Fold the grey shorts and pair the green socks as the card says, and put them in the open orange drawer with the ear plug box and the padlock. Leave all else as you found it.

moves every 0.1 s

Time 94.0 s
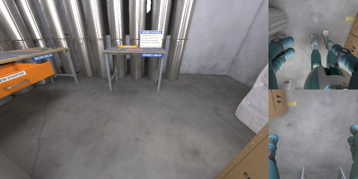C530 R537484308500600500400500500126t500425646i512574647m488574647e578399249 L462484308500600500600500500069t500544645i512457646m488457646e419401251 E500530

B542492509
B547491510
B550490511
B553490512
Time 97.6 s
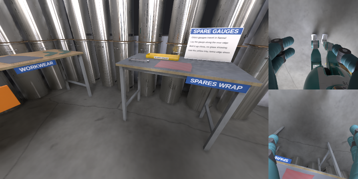C530 R537485308500600500400500500126t500425646i512574647m488574647e578399249 L462484308500600499600500500069t500544645i512457646m488457646e419401252 E500530

B508498502
B504499501
B503500501
B505499503
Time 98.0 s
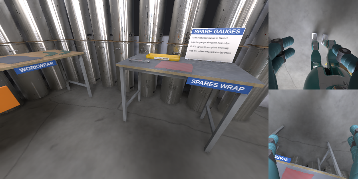C530 R537484308500600500400500500126t500425646i512574647m488574647e578399251 L462484308500600500600500500069t500544645i512457646m488457646e419401253 E500530

B510498506
B515498509
B520497512
B524496515
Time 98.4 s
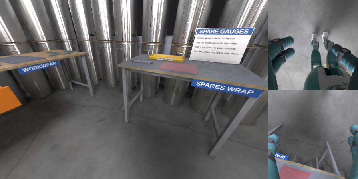C530 R537485308500600500400500500126t500425646i512574647m488574647e578399249 L462485308500600499600500500069t500544645i512457646m488457646e419401252 E500530

B528495517
B532495520
B536494522
B541494525
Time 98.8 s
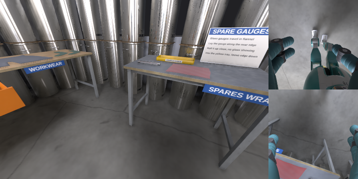C530 R537484308500600500400500500126t500425646i512574647m488574647e578399248 L462484308500600500600500500069t500544645i512457646m488457646e419401251 E500530

B544493527
B547493529
B551493531
B554492533
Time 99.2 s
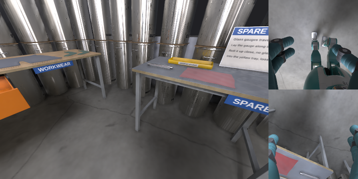C530 R537484308500600500400500500126t500425646i512574647m488574647e578399247 L462484308500600500600500500069t500544645i512457646m488457646e419401251 E500530

B557492535
B560492537
B563491539
B565491540
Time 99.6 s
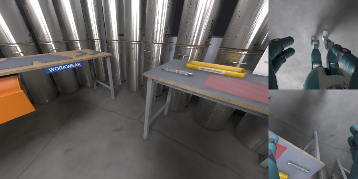C530 R537485308500600500400500500126t500425646i512574647m488574647e578399246 L462484308500600500600500500069t500544645i512457646m488457646e419401250 E500530

B567491541
B568491542
B570490543
B572490544
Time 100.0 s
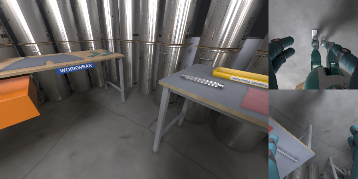C530 R537484308500600500400500500126t500425646i512574647m488574647e578399245 L462484308500600500600500500069t500544645i512457646m488457646e419401250 E500530

B573490545
B573490545
B574490545
B574490546
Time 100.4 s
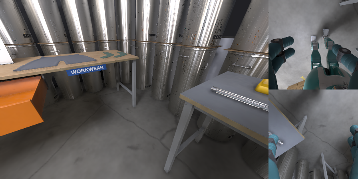C530 R537484308500600500400500500126t500425646i512574647m488574647e578399245 L462484308500600500600500500069t500544645i512457646m488457646e419401250 E500530

B574490546
B573491545
B573491544
B571490543
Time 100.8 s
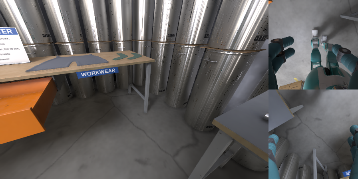C530 R537485308500600500400500500126t500425646i512574647m488574647e578399245 L462484308500600499600500500069t500544645i512457646m488457646e419401250 E500530

B570490543
B568491542
B566491541
B565491541
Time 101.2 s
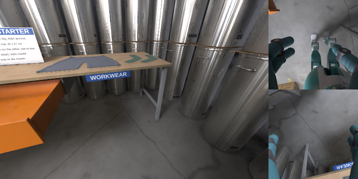C530 R537485308500600500400500500126t500425646i512574647m488574647e578399246 L462484308500600500600500500069t500544645i512457646m488457646e419401250 E500530

B562491539
B560491536
B557492535
B553493533
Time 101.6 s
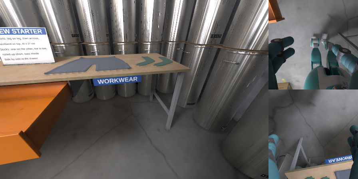C530 R537485308500600500400500500126t500425646i512574647m488574647e578399246 L462484308500600499600500500069t500544645i512457646m488457646e419401250 E500530

B551493531
B547493529
B543493527
B539493524
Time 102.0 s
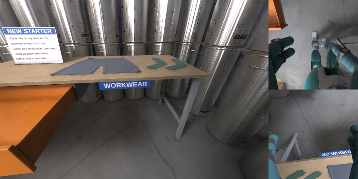C530 R537485308500600500400500500126t500425646i512574647m488574647e578399247 L462485308500600499600500500069t500544645i512457646m488457646e419401251 E500530

B536494522
B531495519
B527496517
B523497514
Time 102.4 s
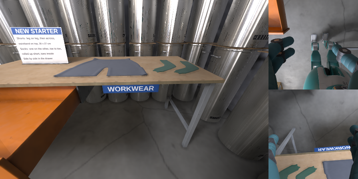C530 R537485308500600500400500500126t500425646i512574647m488574647e578399249 L462484308500600499600500500069t500544645i512457646m488457646e419401252 E500530

B519497511
B514497508
B509498506
B505499503
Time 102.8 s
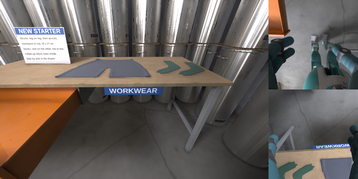C530 R537485308500600500400500500126t500425646i512574647m488574647e578399250 L462484308500600499600500500069t500544645i512457646m488457646e419401252 E500530

hold
hold
hold
hold
hold
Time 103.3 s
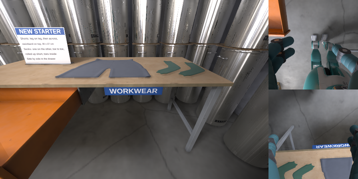C530 R537485308500600500400500500126t500425646i512574647m488574647e578399251 L462484308500600499600500500069t500544645i512457646m488457646e419401253 E500530

E491501
E468504
E435507
E403511
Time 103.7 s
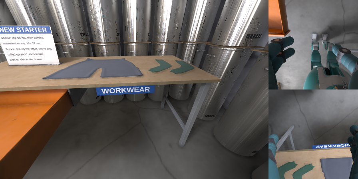C531 R528484312500600500401500488126t500425646i512574647m488574647e575399260 L454484303500600499599500512069t500544645i512457646m488457646e417401243 E493531

E382513
E377514
E389512
E418509
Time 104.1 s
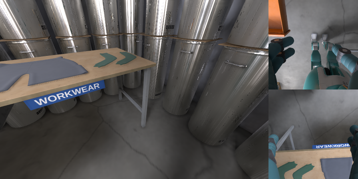C534 R484483315500600500419500441126t500425646i512574647m488574647e551398293 L423483272501600500581500558069t500544645i512457646m488457646e421400202 E464534

hold
hold
hold
hold
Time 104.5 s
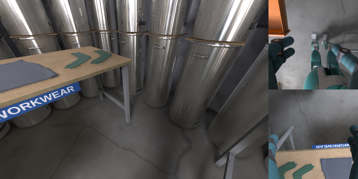C535 R471483312500600500429500429126t500425646i512574647m488574647e540398300 L418483259501600500571500571069t500544645i512457646m488457646e426399189 E455535

hold
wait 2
B501500501
B507500505
B516500510
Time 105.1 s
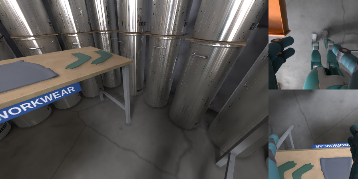C535 R471483312500600500430500429126t500425646i512574647m488574647e540398300 L418482259500600500571500571069t500544645i512457646m488457646e426400190 E455535

B527501517
B536501523
B545501528
B552502533
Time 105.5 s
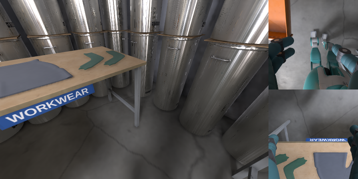C535 R471483312500600500430500429126t500425646i512574647m488574647e543398298 L418483259500600500571500571069t500544645i512457646m488457646e428400189 E455535

B557503536
B561503539
B565503542
B567503543
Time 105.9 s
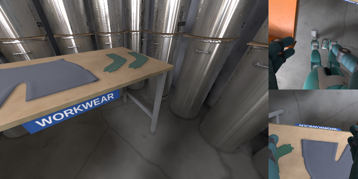C535 R471483312500600500430500429126t500425646i512574647m488574647e544398297 L418483259501600500571500571069t500544645i512457646m488457646e428399188 E455535

B568503543
B567503543
B564503541
B560503539
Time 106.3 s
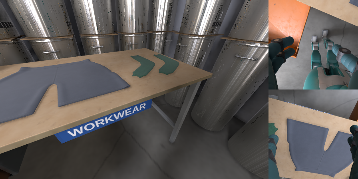C535 R471483312500600500430500429126t500425646i512574647m488574647e544397297 L418483259501600500571500571069t500544645i512457646m488457646e428399188 E455535

B555502536
B549502532
B541501526
B533501521
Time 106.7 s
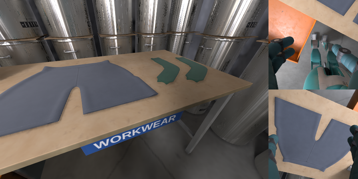C535 R471483312500600500430500429126t500425646i512574647m488574647e542397298 L418483259501600500571500571069t500544645i512457646m488457646e428399188 E455535

B524501516
B514500509
B506500505
B507499510
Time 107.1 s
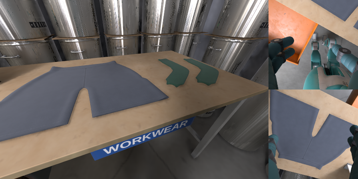C535 R471483312500600500430500429126t500425646i512574647m488574647e540398300 L418483259501600500571500571069t500544645i512457646m488457646e426399189 E455535

B515498523
B526498539
B536498552
B543497562
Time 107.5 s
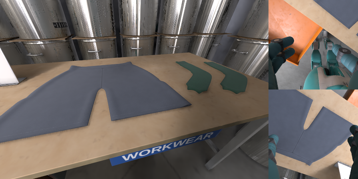C535 R471483312500600500430500429126t500425646i512574647m488574647e543398298 L418483259501600500571500571069t500544645i512457646m488457646e427399190 E455535

B547497568
B548497570
B547498568
B543498562
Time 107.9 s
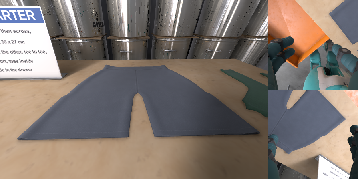C535 R471483312500600500430500429126t500425646i512574647m488574647e544397297 L418483259501600500571500571069t500544645i512457646m488457646e427399189 E455535

B536498553
B527498541
B518499528
B507500512
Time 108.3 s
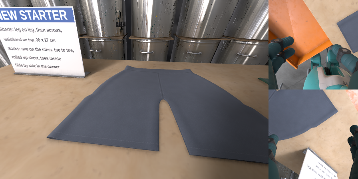C535 R471483312500600500430500429126t500425646i512574647m488574647e541397299 L418483259501600500571500571069t500544645i512457646m488457646e427399189 E455535

hold
hold
hold
hold
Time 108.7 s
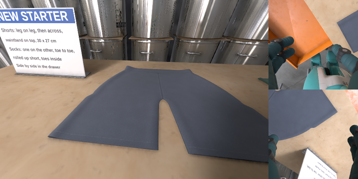C535 R471483312500600500430500429126t500425646i512574647m488574647e540398300 L418483259500600500571500571069t500544645i512457646m488457646e426399189 E455535

hold
hold
hold
hold
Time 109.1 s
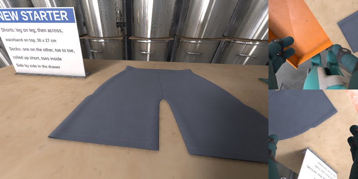C535 R471483312500600500430500429126t500425646i512574647m488574647e540398300 L418483259501600500571500571069t500544645i512457646m488457646e426399189 E455535

hold
R501506508500504500500t500503500i500497500m500497500e501505508 L503506505500503500500t500496500i500504500m500503500e495505504
R503513517500508500500t500512500i500489500m500489500e502511516 L508513510500507500500t500489500i500511500m500511500e489511509
R504519526500513500500i500488500m500488500e503517522 L512520516500510500500t500492500i500506500m500506500e485515515
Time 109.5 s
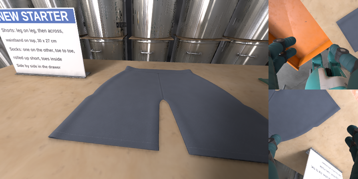C535 R472487317500600500424500435116t500433646i512566647m488566647e540400304 L420487262500600500576500566057t500537645i512463646m488463647e424402191 E455535

R504523531500516500500t500510499i500489499m500489499e503521526 L515525520500512500500t500498500i500502500m500502500e484520520
R505525533500516500500t500507499i500490499m500490499e504522526 L516526521500513500500t500498500i500502500m500502500e487520522
R506525533500516500500t500506500i500489500m500489500e505524526 L515526521500513500500t500487497i500511498m500511498
R505524532501517500500t500506500i500488500m500488500e504526524 L516525520501513500500t500497500i500503500m500503500e499508514
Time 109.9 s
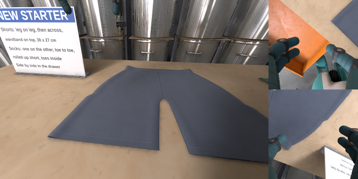C535 R474497331500600499410500456093t500442646i512553647m488553647e542409315 L427498271500600499587500549043t500529644i512470646m488469646e419410202 E455535

R505525533501517500500t500506500i500487500m500487500e504526523 L516526520501513500500t500493499i500505500m500506500e502513525
R505524533501517501500t500508500i500488500m500488500e503523518 L516525522500513500500t500505501i500498501m500498501
R507531534499517499500t500508500i500488500m500488500 L516531520499513500500
R504522534500516500500t500509500i500489500m500489500 L515523522501513500500t500504501
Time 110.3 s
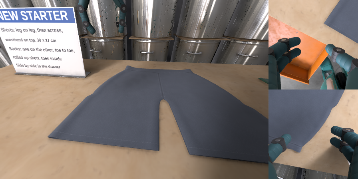C535 R476509346500600499402500481070t500451646i512538647m488538647e542421323 L434509280500600500595500531046t500532645i512469646m488469647e421416213 E455535

R505524532501516500500t500509500i500495500m500495500 L516526520501513500500
R506526532501517500500t500509500i500496500m500496500 L516527519500513500500
R506525533500517500500t500510500 L516525520500513500500
R505525534500517500500t500503500i500496500m500496500 L515526521501513500500
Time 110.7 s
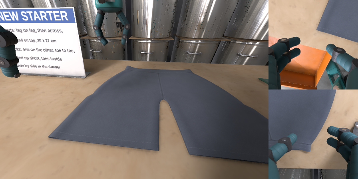C535 R479520361500600499400500506053t500462646i512533647m488533647e539429327 L441521289500600499599500511047t500533646i512469646m488468647e423425225 E455535

R505525534501517500500t500512498i500489498m500489498 L516526521501513500500
R505525532501517500500t500502500i500499500m500499500 L515526519501513500500
R505526532501516500500t500511498i500494499m500494499 L514527518500513500500
R504528530500516500500t500499501i500505501m500505501 L512529516500512500500
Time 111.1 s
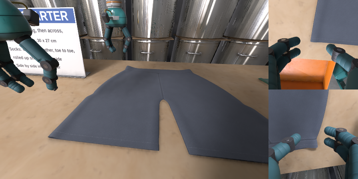C535 R481531375500600500405500531040t500470644i512527646m488527646e534440331 L447533297500600499600500491047t500533646i512469646m488468647e427436235 E455535

R504531527500515500500 L510531513501509500500e510523517
R503535522501511500500 L507533509501507500500e509522514
R502536518501507501500 L505533507501505500500e506523512
R502530512500504501500 L502527504
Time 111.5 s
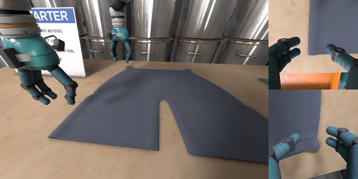C535 R482546384500600500411500545047t500467646i512532647m488532647e528455333 L450547301501600500598499482047t500533646i512469646m488468647e430447241 E455535

R501522507500503500500 L501519502500501500500
R499510503 L500508501500501501500
hold
R500500500
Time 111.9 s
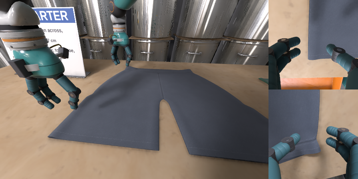C535 R482550385500600500412500547047t500467646i512532647m488532647e527461333 L450550302500600500598500481047t500533646i512469646m488468647e431450243 E455535

hold
R501501500 L501501500
R502503500500501500500 L502503499
R503506500 L504506497
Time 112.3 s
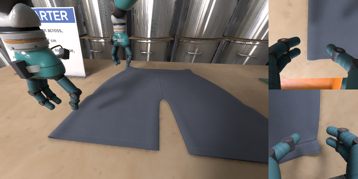C535 R483551385500600500412500548047t500467646i512532647m488532647e527461333 L451551301500600500598500481047t500533646i512469646m488468647e431451243 E455535

R505511498501502500500 L505510496
R506513498501502500500 L506513496
R505514499500502500500 L504515497
R503514500 L502515499
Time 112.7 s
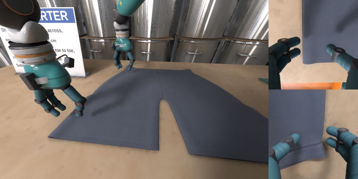C535 R485557385500600500414500550047t500467646i512532647m488532647e528463334 L453557300500600500598500481047t500533646i512469646m488468647e432453244 E455535

R500512500 L501512500
R499508500 L500508500
R500504500
L500501500
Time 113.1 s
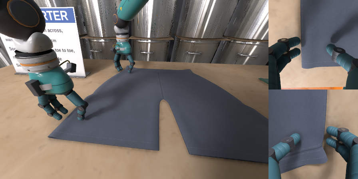C535 R485560385500600500413500550047t500467646i512532647m488532647e527466334 L453560300500600500598500481047t500533646i512469646m488468647e432456244 E455535

hold
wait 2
R500501500 L500501500
R500503500 L500503500
R500504500 L500504500
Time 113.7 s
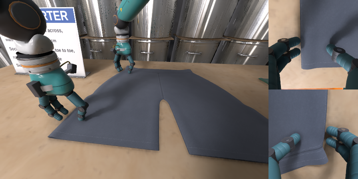C535 R485561385500600500413500550047t500467646i512532647m488532647e527467334 L453561300500600500598500481047t500533646i512469646m488468647e432456244 E455535

R500503500 L500503500
R500503500 L500503500
R500504500 L500504500
R500504500 L500504500
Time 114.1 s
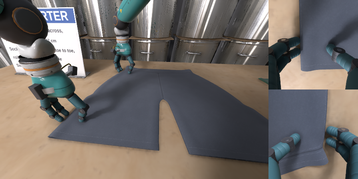C535 R485561385500600500413500550048t500467645i512532647m488532647e527468334 L453562300500600500598500481047t500533645i512469646m488468647e432458245 E455535

L500503500
L500504500
R500504500
L500503500
Lt500501500i500499500
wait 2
R501504500t500505500i500495500m500495500 L500502500t500496500i500504500m500504500
R502504499 L502502500
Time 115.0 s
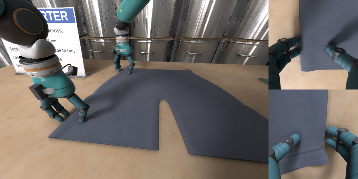C535 R485561385500600500413500550047t500467645i512531647m488531647e527468334 L453562300500600500598500481047t500533645i512469646m488468646e432458245 E455535

R503503499i500495500m500495500 L503502499t500496500i500505500m500505500
R502503499t500505500i500495500m500495500 L503502499t500496500i500504500
R502503499t500505500i500495500m500495500 L503502499t500496500i500504500m500504500
R503503498i500495500m500495500 L503502499t500496500i500504500m500504500
